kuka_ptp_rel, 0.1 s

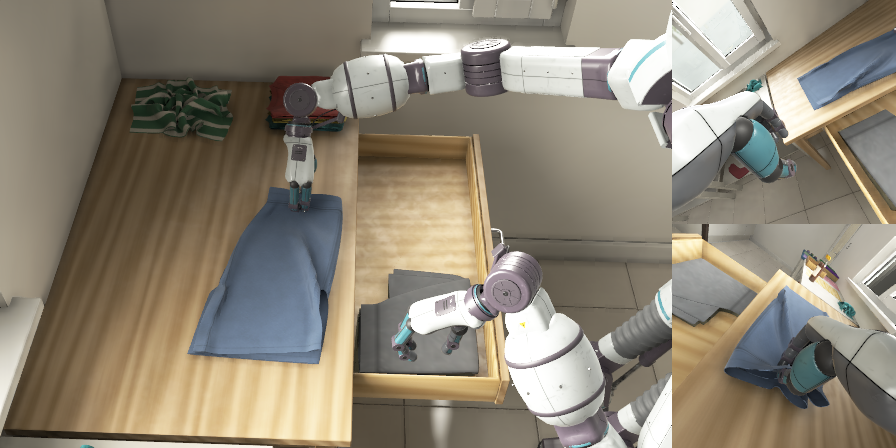R joints 75 43 -57 53 107 -74 -87, 797 -384 151, 1 5 -100, 13 99 5, 0, tips 22 53 150, 28 72 154, 6 68 152. L joints 37 28 -20 138 19 -107 35, 551 165 330, 0 0 -100, -100 0 0, 45, tips 22 -25 153, 30 -91 154, 6 -91 155. Torso joints 495. Base. Camera 749 1031 1618, -2 -67 -74, -100 1 1

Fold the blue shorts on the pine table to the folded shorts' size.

R: PTP_REL {A1 0.28, A2 0.19, A3 0.10, A4 1.16, A5 -0.26, A6 -0.08, A7 1.23}
R: SET_thumb({thumb_x 0.2, thumb_y 0.9, thumb_z 0.0})
L: PTP_REL {A1 0.02, A2 -0.01, A3 -0.03, A4 -0.05, A5 -0.01, A6 0.01, A7 -0.01}
L: GRIP(45.1)
